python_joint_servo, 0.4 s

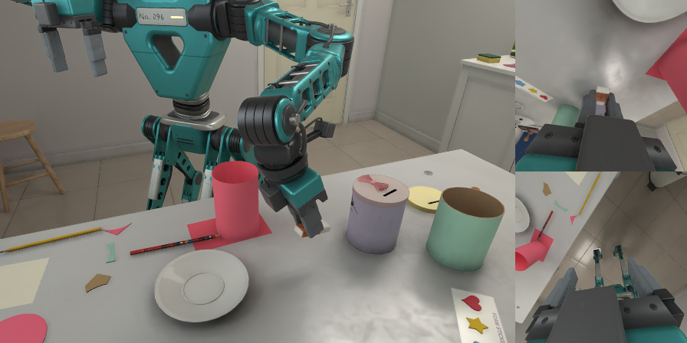R joints 108 9 -86 87 -72 98 -100, 409 27 298, 0 0 -100, 0 -100 0, 94. L joints 75 58 -80 64 72 -103 -34, 453 512 93, -30 24 -92, -62 -78 0, 21. Torso joints 135. Camera 892 611 439, -80 -34 -49, -39 92 -1
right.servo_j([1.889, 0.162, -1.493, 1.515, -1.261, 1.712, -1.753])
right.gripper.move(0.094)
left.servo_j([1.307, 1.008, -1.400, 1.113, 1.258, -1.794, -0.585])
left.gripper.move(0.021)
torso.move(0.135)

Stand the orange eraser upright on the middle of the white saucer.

right.servo_j([1.889, 0.162, -1.493, 1.517, -1.261, 1.712, -1.753])
left.servo_j([1.307, 1.037, -1.374, 1.149, 1.284, -1.773, -0.584])
left.gripper.move(0.000)
